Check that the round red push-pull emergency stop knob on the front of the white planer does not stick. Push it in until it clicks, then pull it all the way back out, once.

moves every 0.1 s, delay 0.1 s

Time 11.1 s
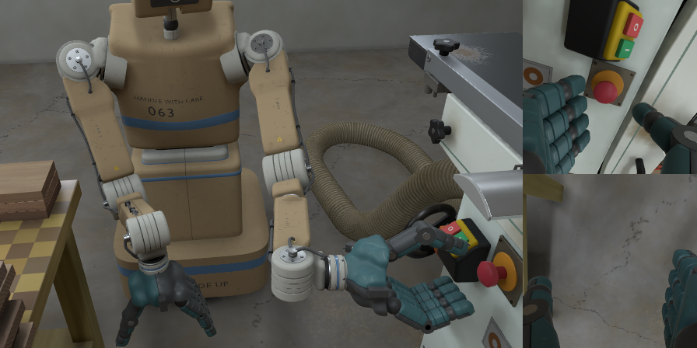C533 R446720431501600499594499534156t500404681i543593684m514593684r486593684l457593684e414682503 L582649400600500503499405530061t500545680i543458683m514458683r486458683l457458683e515649481

L499497503
hold
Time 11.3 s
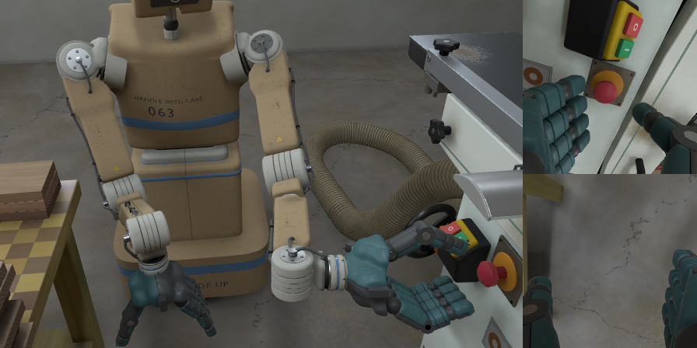C533 R446720431501600499594499534156t500404681i543593684m514593684r486593684l457593684e414682503 L582648400600500503499405530061t500545680i543458683m514458683r486458683l457458683e515649481

hold
L508501503t500497500i500503500m500503500r500503500l500503500
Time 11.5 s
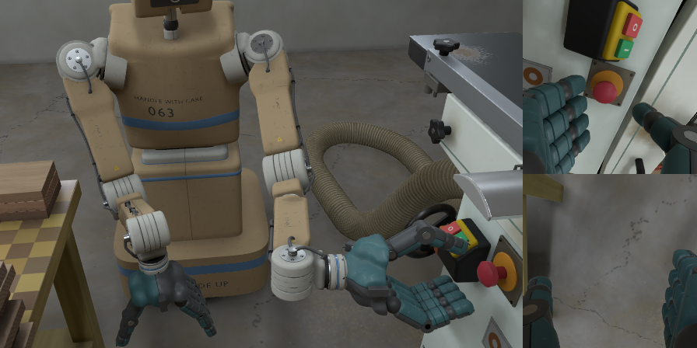C533 R446720431501600499594499534156t500404681i543593684m514593684r486593684l457593684e414682503 L582648400600500503499405530061t500545680i543458683m514458683r486458683l457458683e515649481

L517505505t500495500i500505500m500505500r500505500l500505500
L522505506
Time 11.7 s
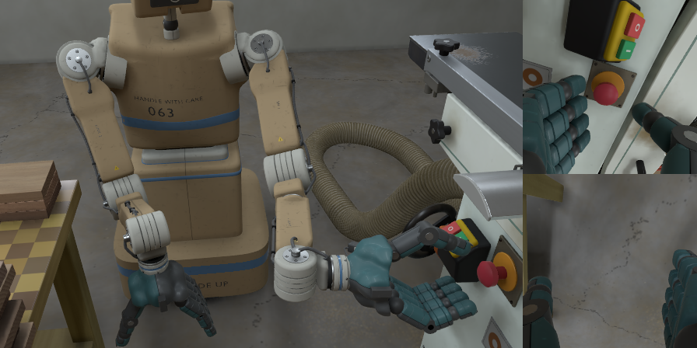C533 R446720431501600499594499534156t500404681i543593684m514593684r486593684l457593684e414682503 L585649401600500503499405530059t500544680i543459683m514459683r486459683l457459683e515649482

L522503504t500495500i500505500m500505500r500505500l500505500
L518500504t500495500i500505500m500505500r500505500l500505500
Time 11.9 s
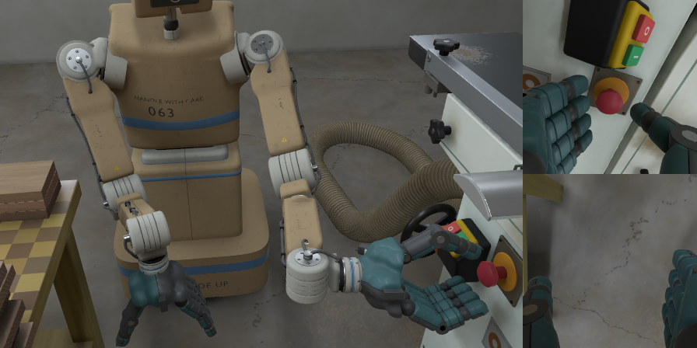C533 R446720431501600499594499534156t500404681i543593684m514593684r486593684l457593684e414682503 L590651401600500503499405530054t500542680i543462683m514462683r486462683l457462683e518650482

L513499504t500495500i500505500m500505500r500505500l500505500
L508498504t500495500i500505500m500505500r500505500l500505500
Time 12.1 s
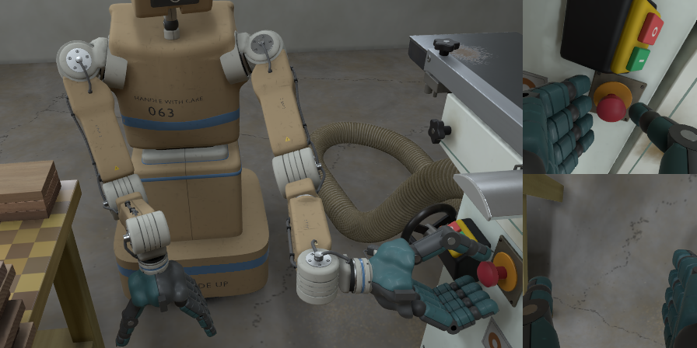C533 R446720431501600499594499534156t500404681i543593684m514593684r486593684l457593684e414682503 L593652402600500503499405530048t500539680i543465683m514465683r486465683l457465683e520649483

L504498503t500495500i500505500m500505500r500505500l500505500
Lt500495500i500505500m500505500r500505500l500505500
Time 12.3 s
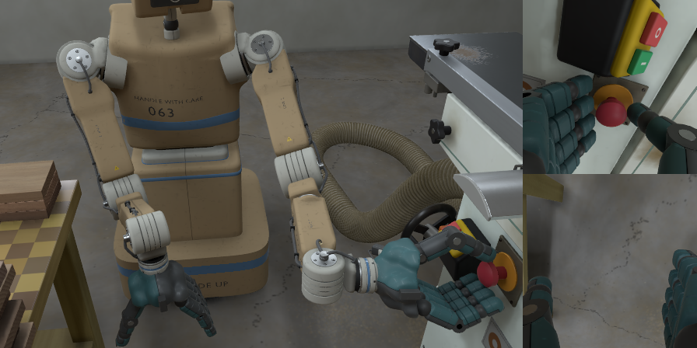C533 R446720431501600499594499534156t500404681i543593684m514593684r486593684l457593684e414682503 L595652402600500503499405530043t500537680i543468683m514468683r486468683l457468683e522650483

Lt500501500i500505500m500505500r500505500l500505500
Lt500501500i500505500m500505500r500505500l500505500
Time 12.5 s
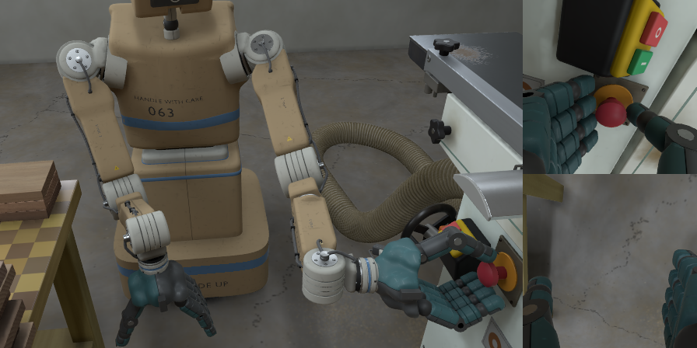C533 R446720431501600499594499534156t500404681i543593684m514593684r486593684l457593684e414682503 L595651402600500503499405530039t500536680i543471683m514471683r486471683l457471683e522649483

Li500505500m500505500r500499500l500505500
L499497503i500505500m500505500r500498500l500505500
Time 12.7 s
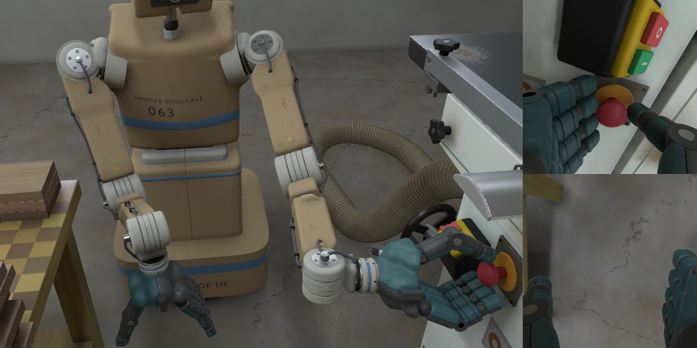C533 R446720431501600499594499534156t500404681i543593684m514593684r486593684l457593684e414682503 L595652402600500503499405530038t500537680i543473683m514473683r486473683l457473683e522649483

Li500505500m500505500l500505500
Li500505500m500505500l500505500
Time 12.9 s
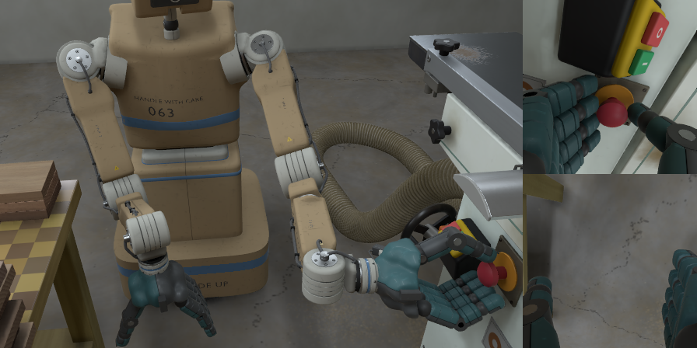C533 R446720431501600499594499534156t500404681i543593684m514593684r486593684l457593684e414682503 L595652402600500503499405530038t500538680i543474684m514474684r486474684l457474684e522650483

Li500506500m500506500l500506500
hold
L500496503i500506500m500506500l500506500
Li500507499m500507499l500507499
hold
Li500507499m500507499l500507499
Lt500499500
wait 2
L501495503t500499500
L502495504i500502499m500502499r500502499l500502499
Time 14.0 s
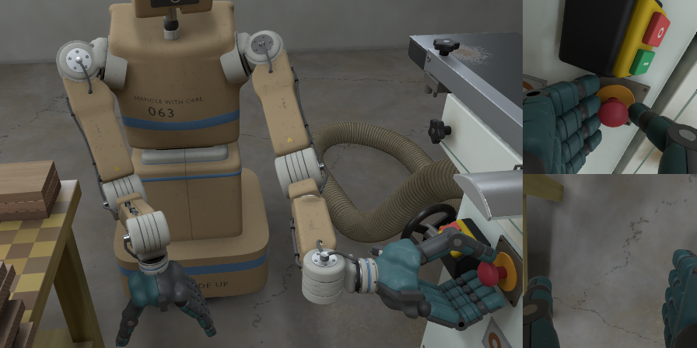C533 R446720431501600499594499534156t500404681i543593684m514593684r486593684l457593684e414682503 L595652402600500503499405530037t500539681i543476684m514476684r486476684l457476684e522650483

L504495504t500491498i500505498m500505498r500505498l500505498
L505495504t500484495i500508497m500508497r500508497l500508497
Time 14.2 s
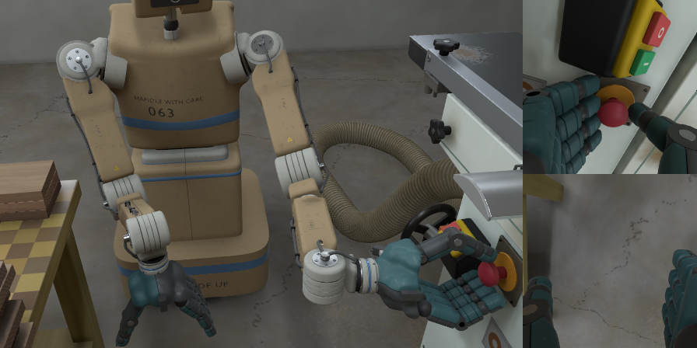C533 R446720431501600499594499534156t500404681i543593684m514593684r486593684l457593684e414682503 L596652402600500503499405530037t500539681i543476684m514476684r486476684l457476684e522650483

L505495504t500478494i500511497m500511497r500511497l500511497
L504495504
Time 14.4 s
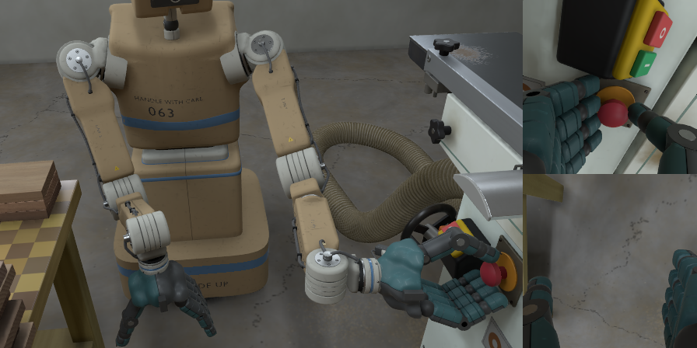C533 R446720431501600499594499534156t500404681i543593684m514593684r486593684l457593684e414682503 L597652402600500503499405530035t500537680i543476684m514476684r486476684l457476684e523650483

L504496504i500510497m500510497l500510497
L505496504r500510497
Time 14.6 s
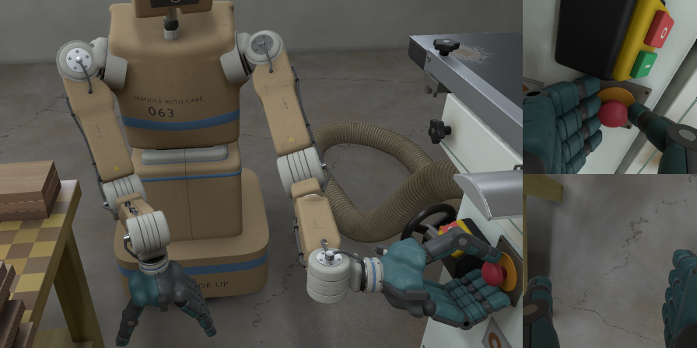C533 R446720431501600499594499534156t500404681i543593684m514593684r486593684l457593684e414682503 L597652402600500503499405530034t500537680i543477684m514477684r486477684l457477684e523650483

L505495504
R500498501
